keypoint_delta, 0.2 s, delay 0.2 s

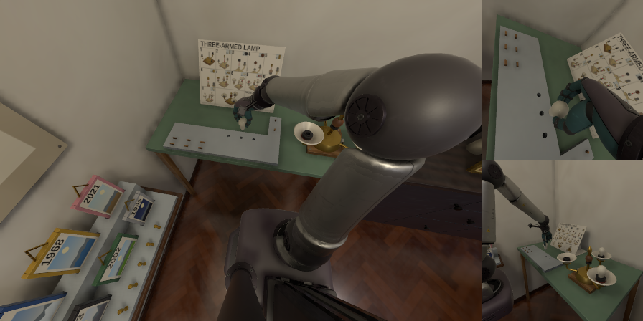R 9 511 487, 0 100 0, -67 0 75, 31, tips 15 23 124, 24 70 125, 6 70 125, -10 41 57, -21 40 52. Base. Camera 1426, 0 87 50, 100 0 0

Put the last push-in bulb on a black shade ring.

R600460481487499504518500491t501509497i500496499m500494499r500503499l500501499 B500500500
